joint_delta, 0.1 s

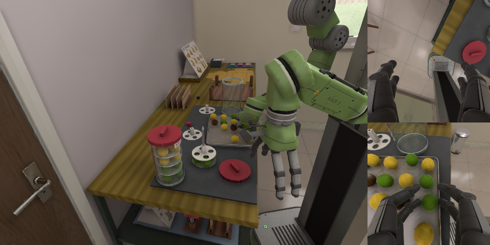R joints -12 -48 44 89 94 130 -24, 235 -323 52, -17 -67 -73, -97 24 0, 33, tips 18 -24 147, 18 25 147, -18 27 147, -18 -25 147. L joints 4 -44 95 67 105 165 -170, 402 222 246, 0 0 -100, 0 -100 0, 126, tips 18 74 147, 18 -74 147, -18 -74 147, -18 74 147. Torso joints 837. Base. Camera 646 591 632, -7 -87 -50, -99 13 -8

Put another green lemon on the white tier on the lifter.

R501502499499501499500501t500501500i500499500m500499499r500499499 L500500500499500500500500 B500500500
